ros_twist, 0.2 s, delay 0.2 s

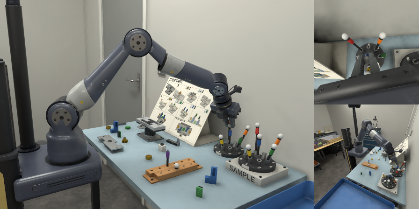R 688 -218 134, 54 14 -83, 24 -97 -1, 17. Base. Camera -155 -959 480, 52 82 -24, 85 -53 2

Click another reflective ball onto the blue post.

twist: {linear: {x: 0.025, y: 0.012, z: 0.001}, angular: {x: -0.06, y: -0.01, z: 0.00}}
gripper: {position: 0.000}
cmd_vel: {linear: {x: 0.000, y: 0.000}, angular: {z: 0.00}}
